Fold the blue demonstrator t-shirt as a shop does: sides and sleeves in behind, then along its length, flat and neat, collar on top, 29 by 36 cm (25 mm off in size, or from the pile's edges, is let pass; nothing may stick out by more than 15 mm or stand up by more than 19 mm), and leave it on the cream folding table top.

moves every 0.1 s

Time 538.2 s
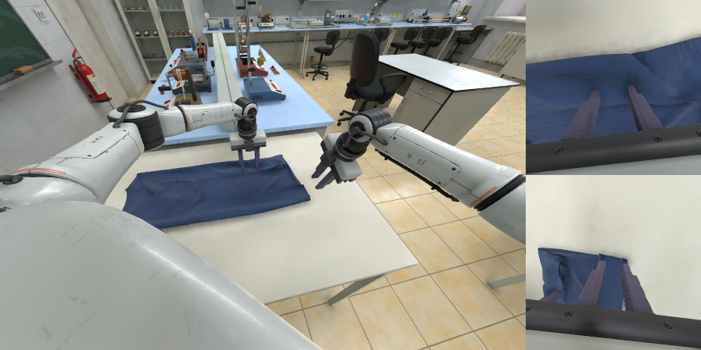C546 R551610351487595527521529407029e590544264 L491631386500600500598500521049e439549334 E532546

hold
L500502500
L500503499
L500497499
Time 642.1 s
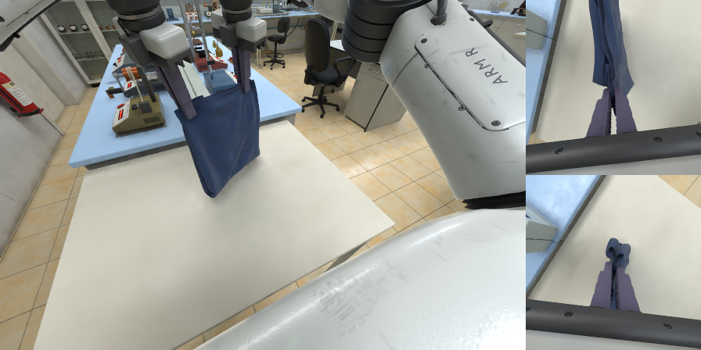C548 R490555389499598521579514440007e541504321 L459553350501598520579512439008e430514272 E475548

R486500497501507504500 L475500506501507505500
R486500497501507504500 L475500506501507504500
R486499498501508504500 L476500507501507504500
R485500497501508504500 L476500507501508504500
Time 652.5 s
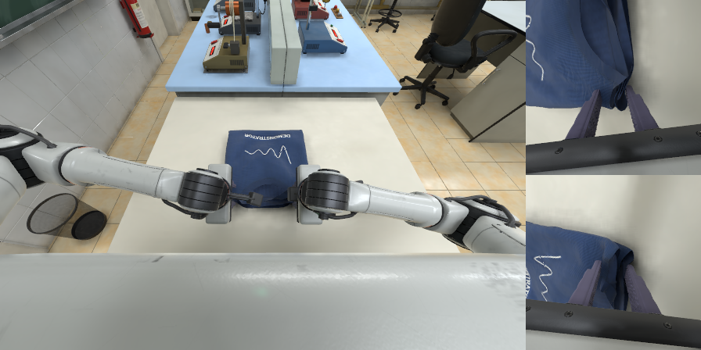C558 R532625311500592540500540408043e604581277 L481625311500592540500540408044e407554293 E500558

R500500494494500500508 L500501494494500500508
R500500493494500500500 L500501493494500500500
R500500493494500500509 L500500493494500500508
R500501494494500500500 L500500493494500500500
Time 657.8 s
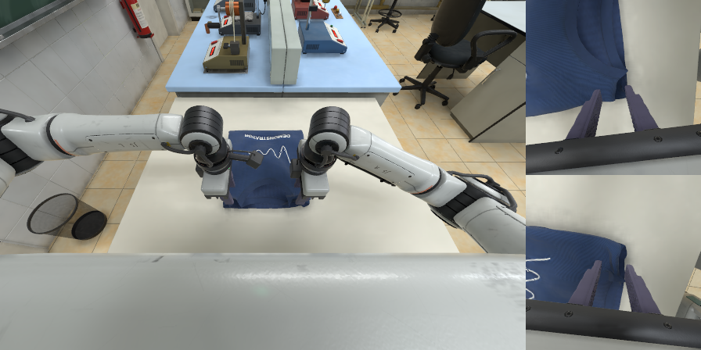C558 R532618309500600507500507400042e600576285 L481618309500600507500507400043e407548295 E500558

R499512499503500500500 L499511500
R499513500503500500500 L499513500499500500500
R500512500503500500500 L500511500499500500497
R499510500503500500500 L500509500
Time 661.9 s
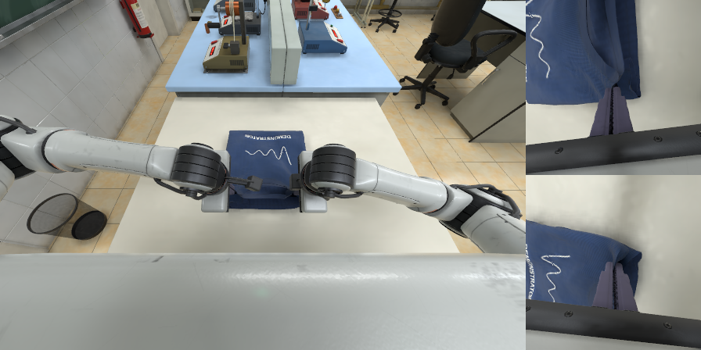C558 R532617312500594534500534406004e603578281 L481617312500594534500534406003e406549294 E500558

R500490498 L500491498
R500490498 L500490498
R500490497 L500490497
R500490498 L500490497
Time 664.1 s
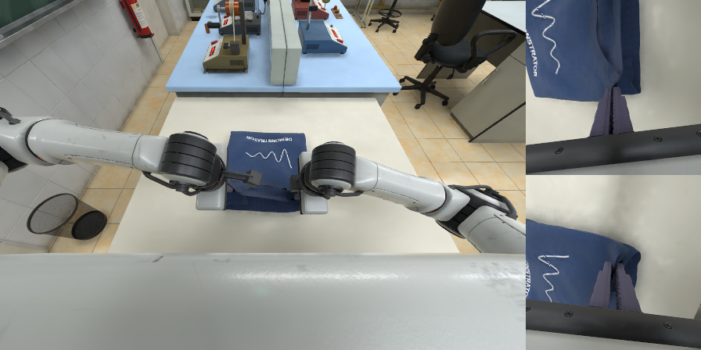C558 R532618309500596529500529404014e602578281 L481611310500594534500534406003e406546295 E500558

R500505498495500500500e501498502
R500503497495500500520
R500502496496500500500
R499501496496500501531
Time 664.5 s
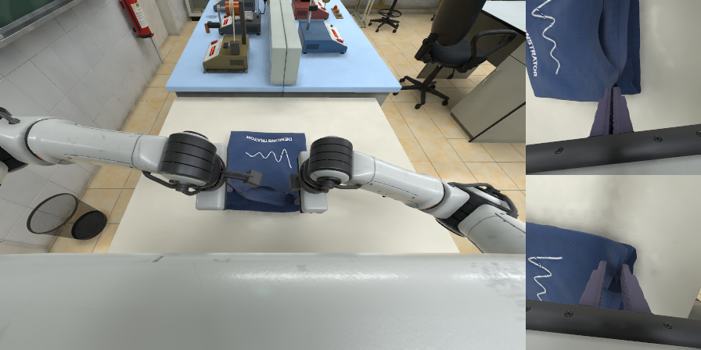C558 R532620308500597523500523403026e602578282 L481610310500594534500534406003e406546295 E500558

R500501496495500500500
R500501495495500500511
R500500495496500500500
R500500495496500500500
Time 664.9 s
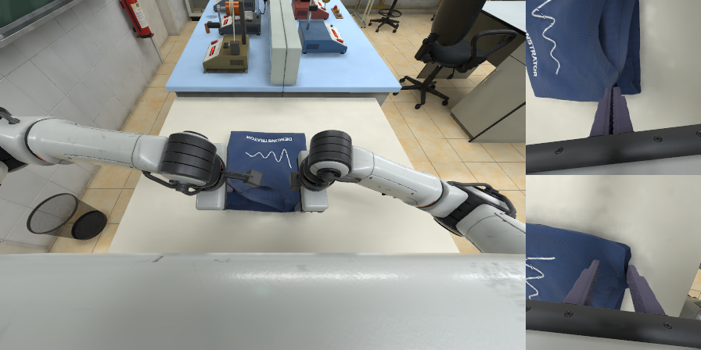C558 R532620306500599516500516401050e601578282 L481610310500594534500534406003e406546295 E500558

R500500497
R500500499499500500500
hold
hold
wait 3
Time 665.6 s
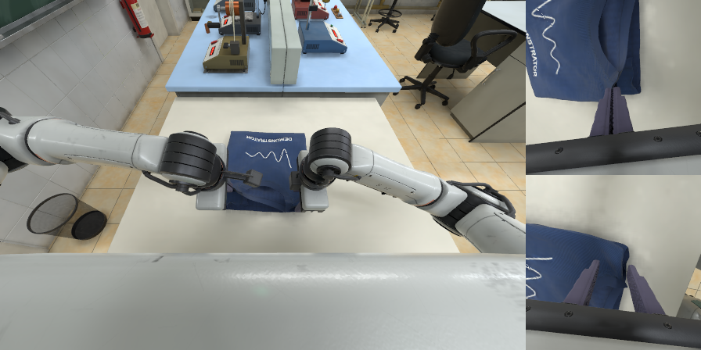C558 R532620305500599514500514401050e601578282 L481610310500594534500534406003e406546295 E500558

R495499495500495500500
R491499491500490500497
R490499491500489500500
R491500493500490500500
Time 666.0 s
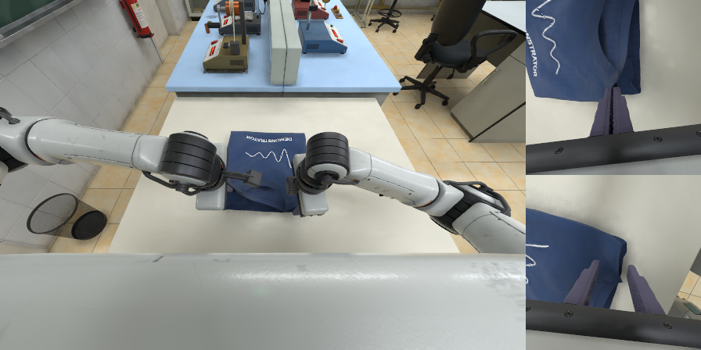C558 R529619302499599514511514402050e600578283 L481610310500594534500534406003e406546295 E500558

R494504495500493500500
R496508497
R498510498
R498509499500500500492
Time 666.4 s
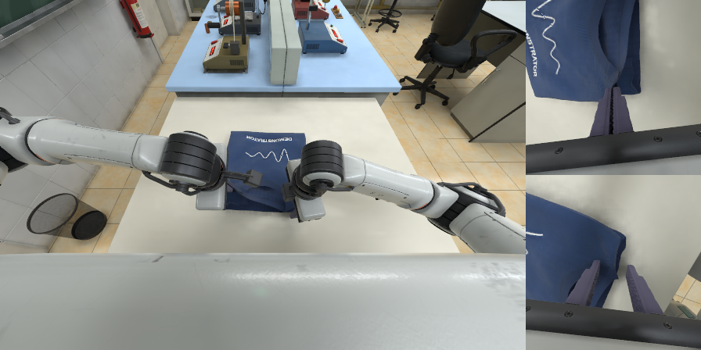C558 R527622301498599514518514403047e599579282 L481610310500594534500534406003e406546295 E500558

R499506502501500501500
R499502503503500501493
R499500503503500500500
R499500504503500500493
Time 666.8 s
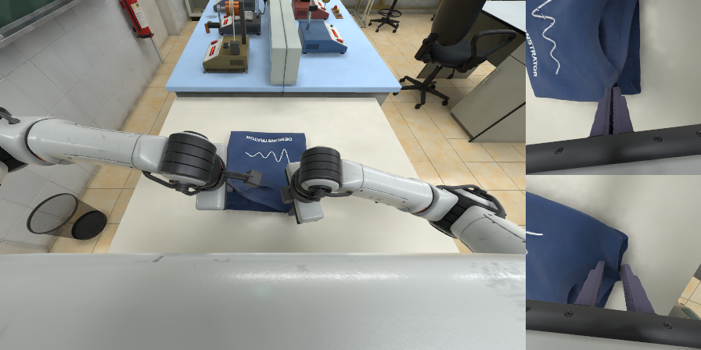C558 R526624302497599517518517403032e599580282 L481610310500594534500534406003e406546295 E500558

R499500505503500501500
R499500504504500501493
R500500503504500501500
R500499504503501501493
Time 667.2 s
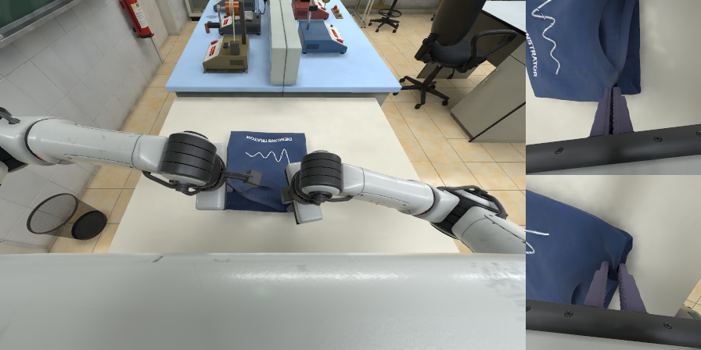C558 R526624304496597522517523404018e600580281 L481610310500594534500534406003e406546295 E500558

R500499504503500500500
R499499504503500500496
R499499503
R499499502502500501497
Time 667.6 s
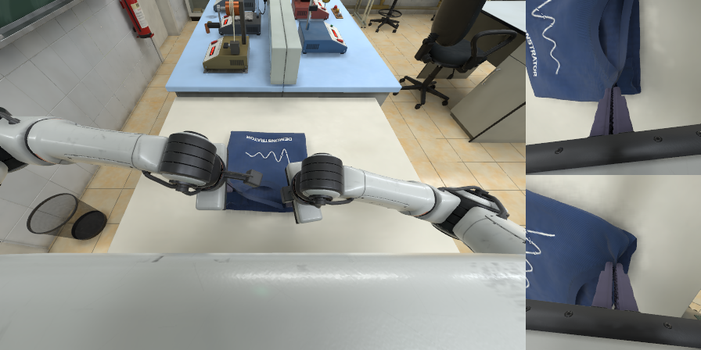C558 R526623305496597526517526405005e600580281 L481610310500594534500534406003e406546295 E500558

hold
R500500500501500500500
hold
R500500500501500500500
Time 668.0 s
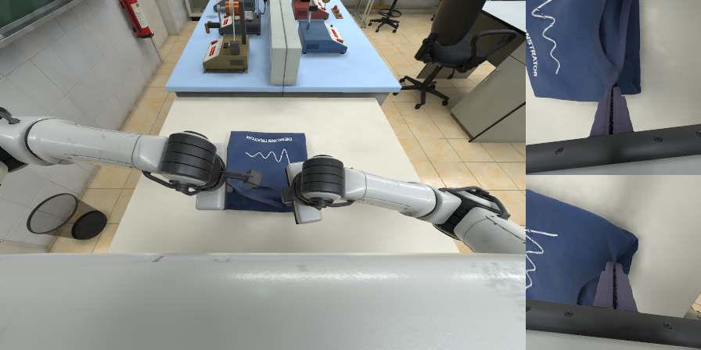C558 R525623306495596528517528406003e601580281 L481610310500594534500534406003e406546295 E500558

hold
hold
hold
R501494501
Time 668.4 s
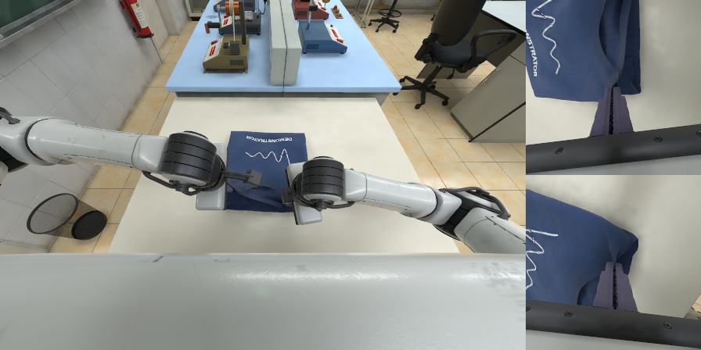C558 R525623306495596528517529406003e601580281 L481610310500594534500534406003e406546295 E500558

R501488501501500500500
R500486500
R499486501
R499486502
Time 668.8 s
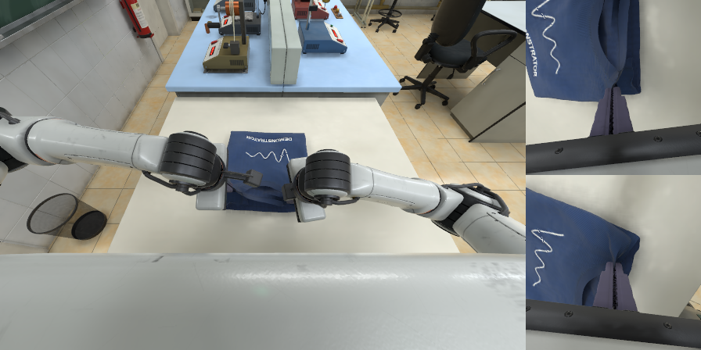C558 R526618306495595529517530406003e600578283 L481610310500594534500534406003e406546295 E500558

R500487501501500500500
R500486501
R500487501
R500492500
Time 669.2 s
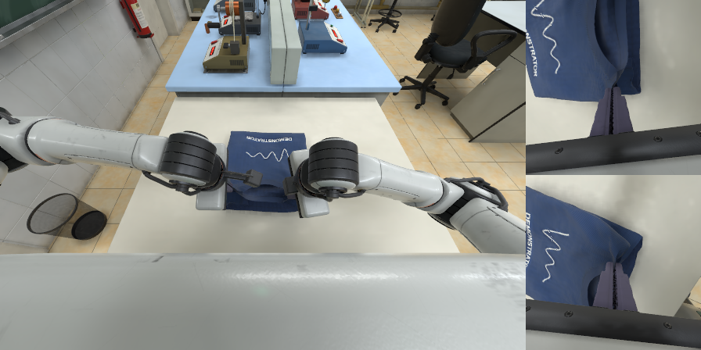C558 R525612306495595530517531406003e598577285 L481610310500594534500534406003e406546295 E500558

hold
hold
hold
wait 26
R500499497 L500499497
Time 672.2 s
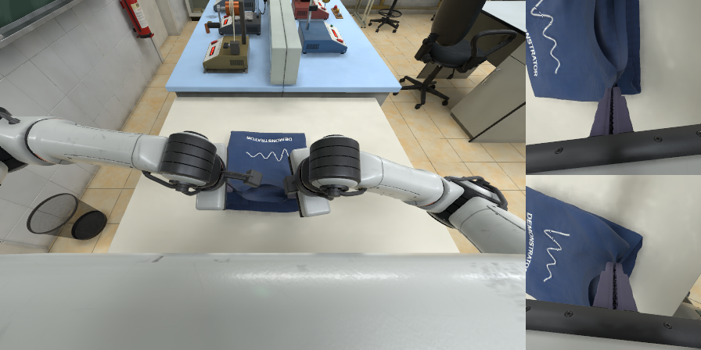C558 R526611306495595530517531406003e598576285 L481610310500594534500534406003e406546295 E500558

R501499494 L500498494
R501499492 L500498492
R501499492 L500499492
R501498492 L500500492
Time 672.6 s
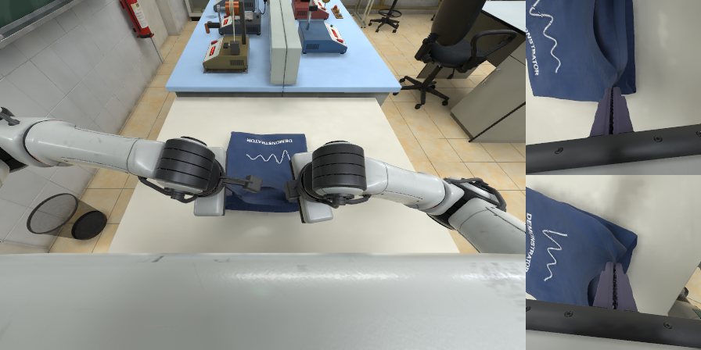C558 R526610303495595531517531406003e598577285 L481610307500594534500534406003e407546295 E500558

R501498493 L500499493
R501499495 L500499496
Re502497501
hold
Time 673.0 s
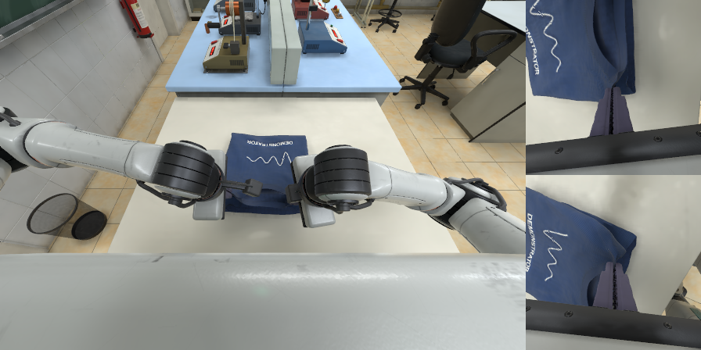C558 R526610301495595530517531406003e598577285 L481610305500594534500534406003e407546295 E500558

hold
hold
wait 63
R500494500499499502500 L500494499
R500487500498498503500 L500487499499500500500
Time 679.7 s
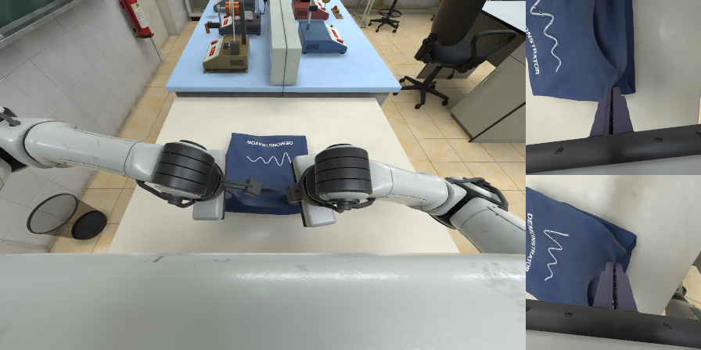C558 R526609301493595530517530406003e599576285 L481609305500594534500534406003e407546295 E500558

R500484499498498504500 L500484499498500500500
R500485499498498504500 L500485499
R501485499498498504500e509488503 L499485499498500500500
R501486499498498504500e512482505 L500486499
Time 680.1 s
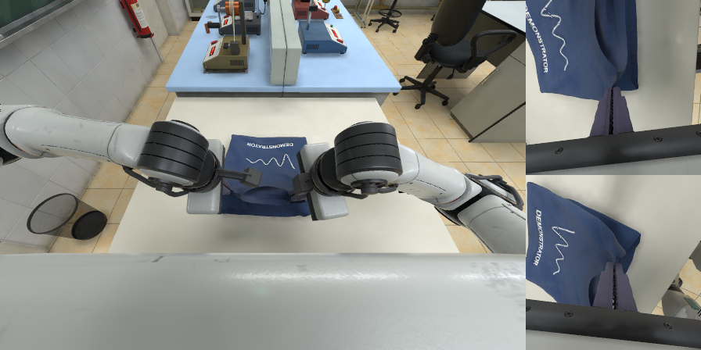C558 R527602301487596526518529406003e602573286 L481602305500595532500532405003e407542296 E500558

R500491500e508488504 L500492500
R500497500e502496501
L500499500
hold
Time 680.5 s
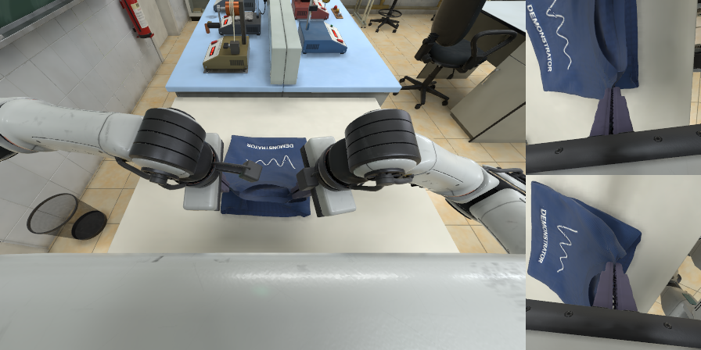C558 R527600301485595525518528406003e604570286 L481600305500595531500531405003e407541296 E500558

hold
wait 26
B497500500
B487500500
B475500500
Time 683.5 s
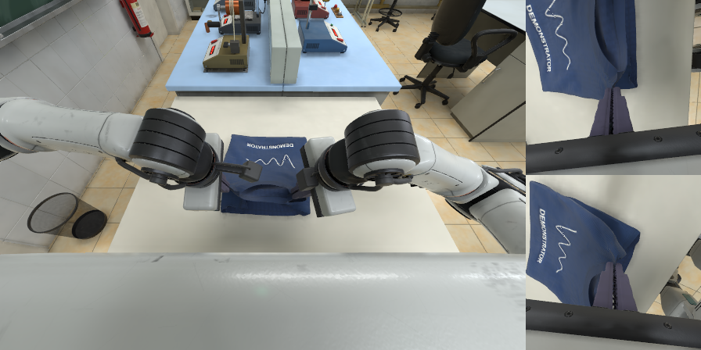C558 R527600301485596525518527406003e604570286 L481600304500595531500531405003e407541295 E500558

L500499498 B469500500
B476500500
hold
hold
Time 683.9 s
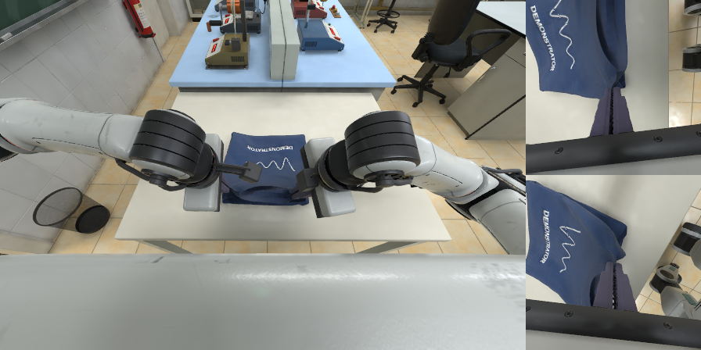C558 R527600301485595526518529406003e604570287 L481599305500595532500532405003e407541297 E500558

hold
hold
R500499499500500500500
R500500500
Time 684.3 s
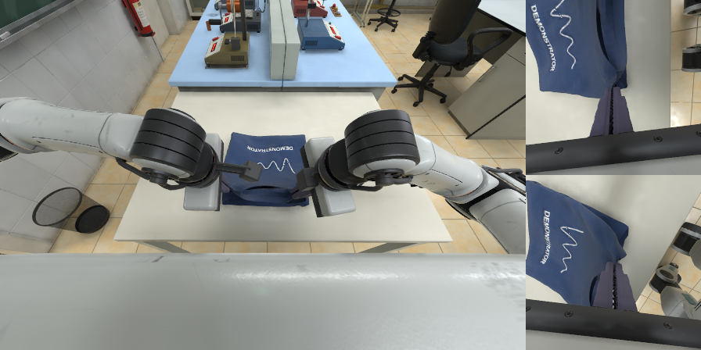C558 R527600301485596525518528406003e604570287 L481600305500595531500531405003e407541296 E500558

hold
hold
hold
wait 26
R501508498501500500500 L500508498
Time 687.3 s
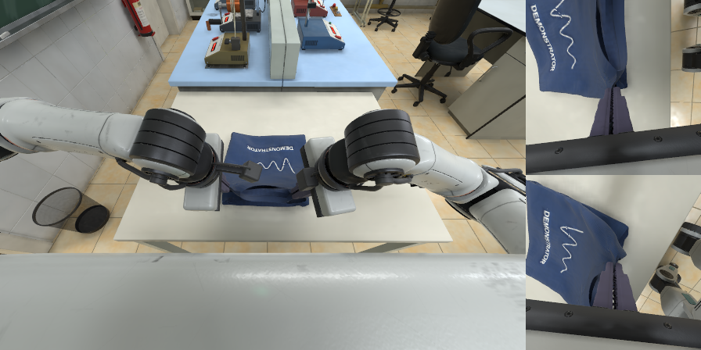C558 R527600301485596525518528406003e604570286 L481600305500595531500531405003e407541296 E500558

R502515496 L500515496501500500500
R502518495501500500500 L500518495502500500500
R502517495502500501500 L499518496502500500500
R502517495 L499517496
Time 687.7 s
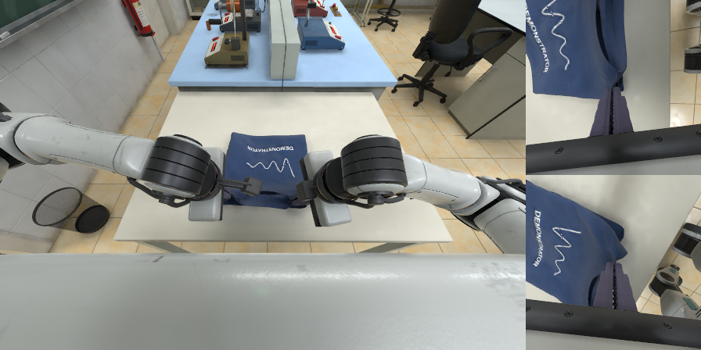C558 R527607299484595527518530406003e607573282 L481607303500594533500533406003e407545295 E500558

R502517496501500500500 L500516496501500500500
R501515496501500500500 L500515496502500500500
R501514496502501499500 L500514497
R501513497 L500514497501500500500
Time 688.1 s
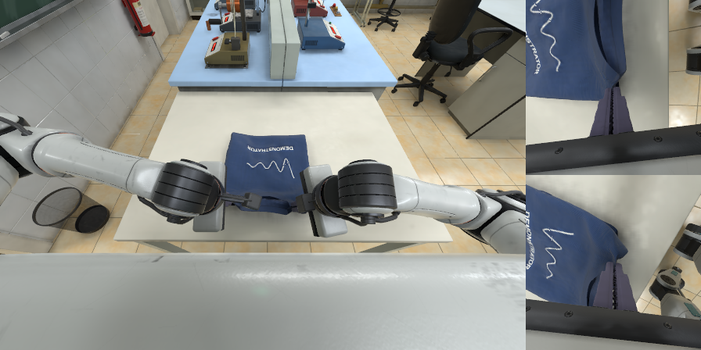C558 R528614297485594529518532407003e609576278 L481614301500594535500535406003e407550294 E500558

R500513498501501499500 L500513498
R501513498501501499500 L500513498501500500500
R500512497502501499500 L500513497501500500500
R501512497 L500512498502500500500
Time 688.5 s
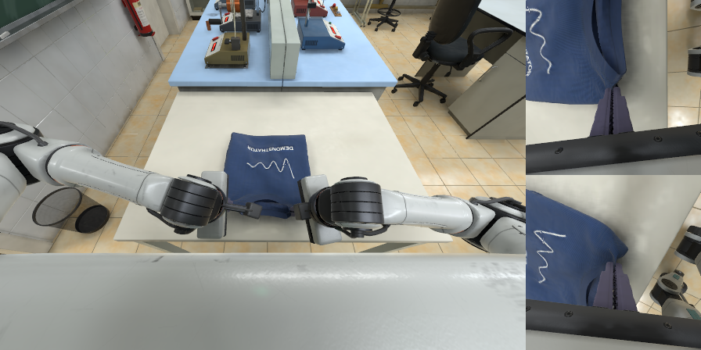C558 R528620296486594531517533407003e609579275 L481620300500593536500536407003e408553294 E500558

R500510498501501500500 L500511499
R500506499 L500507499
hold
hold
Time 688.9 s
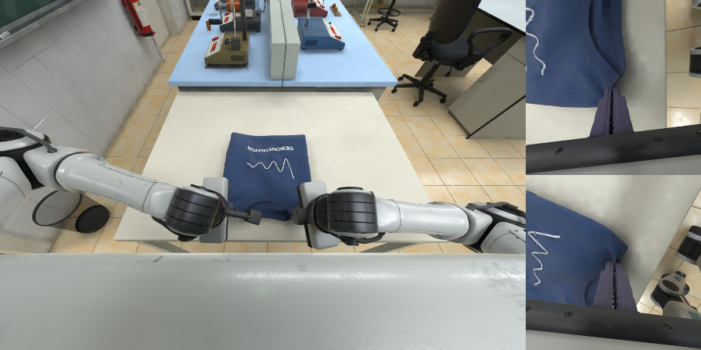C558 R528623295487594532516534407003e610580273 L481623300500593537500537407003e408555293 E500558

hold
R501503499499499499510 L500502499499500500510
R501505497498499499509 L500504498498500500500
R501505496498499500500 L500505497498500500500
R500505496498499500511 L500505496498500500519
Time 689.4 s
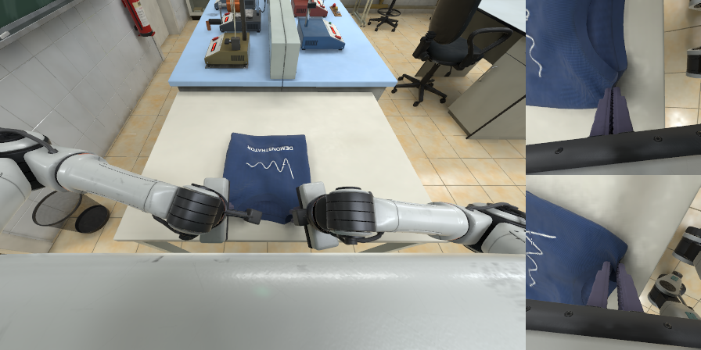C558 R529624295487594530517532407013e610580273 L481624299500594535500535406006e408556293 E500558

R500503495496499499500 L500504495496500500500
R501502495495500499517 L500502495494500500508
R501501495495500499500 L500501495493500500500
R501501494495500499508 L500501494493500500508
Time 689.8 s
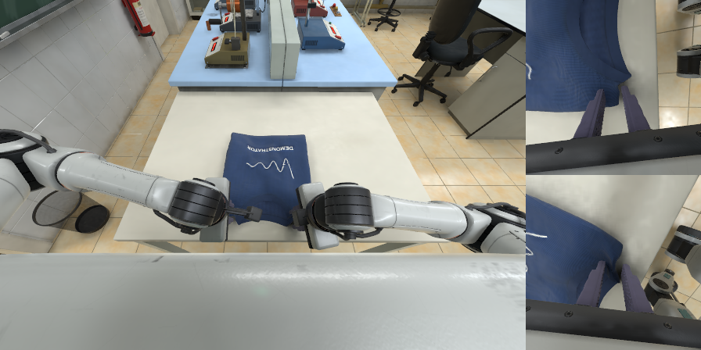C558 R529626293488596525518527405030e609580273 L481625297500596529500529404030e407556292 E500558

R501500494495500499500e498497505 L500500493494500500500
R501500492495500499508 L500500491494500500508
R501500491495500499500 L500500491494500500500
R501500491495500499500 L500499491495500500500
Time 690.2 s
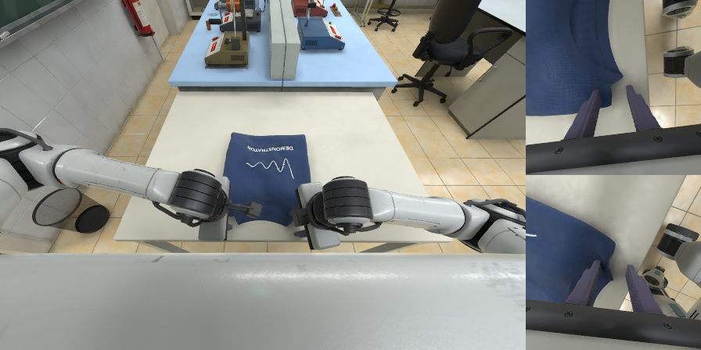C558 R529626289490598516519518403046e609579275 L481625293500598518500518402046e407555292 E500558

R500499493496500501500 L499498491496500500500
R500497494497500502504 L499498492497500500505
R501497495497499503500 L500497493497500500500
R500496496497499503500 L500496494
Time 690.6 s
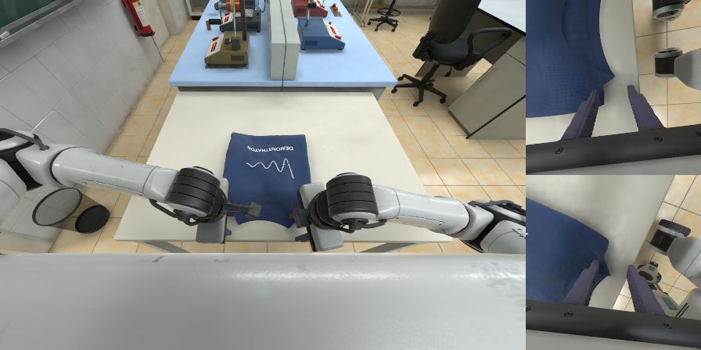C558 R530625286487599511519513403050e610579274 L481624289500599513500513401051e406555292 E500558

R500492498 L500492497498500500500
R500487502498500500500 L500488499497500500500
R500484504497500500500 L500485501
R500482505497500500500 L500482502498500500500
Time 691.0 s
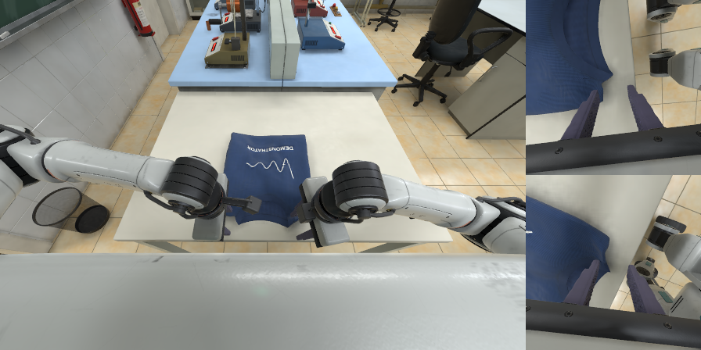C558 R530619286486599507519510402050e610577276 L481619289500599510500510401051e406553293 E500558

R500480505498500499500 L500480502497500500500
R500481505498500499500 L500481502
R500488503 L500488501499500501500
hold
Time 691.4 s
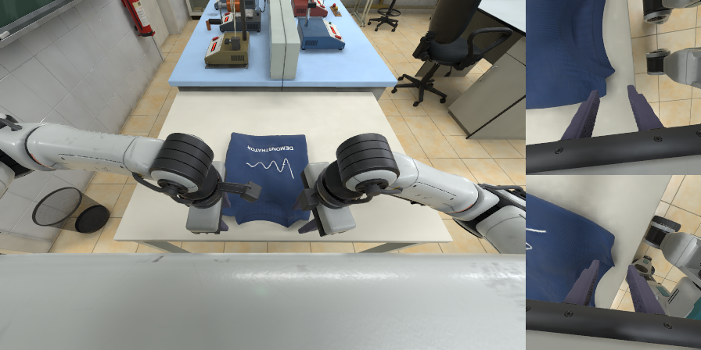C558 R530612288487599504519507402050e608575280 L481612289500600507500507400051e406548294 E500558

hold
hold
hold
hold
R506492521500502499500e503488507 L499493520499500500500e496490500
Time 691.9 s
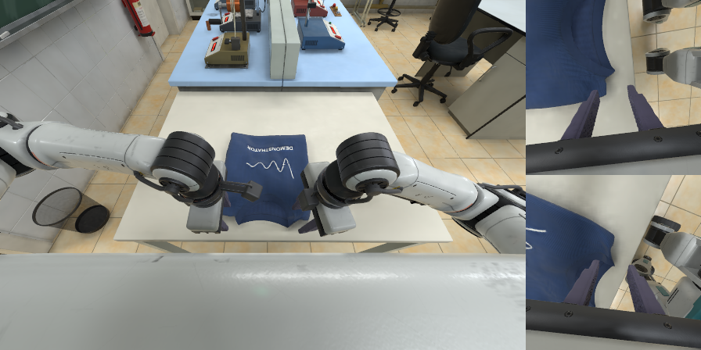C558 R530612289487599504519507402050e607575280 L481612290500600507499507400051e407548294 E500558

R511484541499503498503e507472515 L497486539499500500503e494484500
R513482548498504498500e508465517 L497484546498500499500
R513483546499504498504e505467515 L497485544
R512485544499504498500e501475513 L497487543499500500500
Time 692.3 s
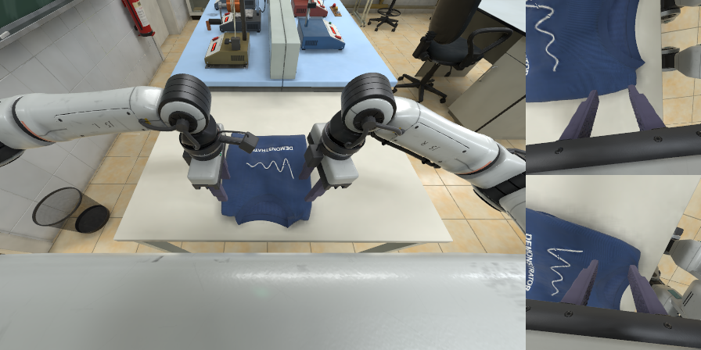C558 R535605307490599503514505401054e610562287 L479606307500600504500504400054e405543294 E500558

R511488542499504497500e499475513 L498490542
R509494539500504497500e496480511 L499494539499500500500
R508498536500503498500 L500498535
R507501534500503498500 L500501533500500500500
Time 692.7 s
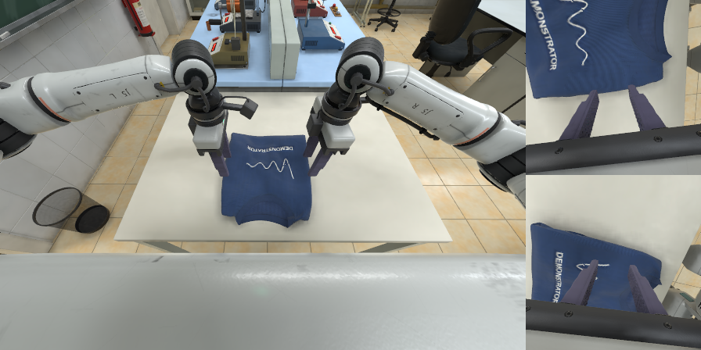C558 R539602327494600502508502400054e608554292 L479603326500600502500502400054e408540297 E500558

R507501534500503498503 L500501533500500500503
R507501533500502498500 L499501533
R506501532500502498500 L500501532500500500500
R505501531500503498500 L500501531
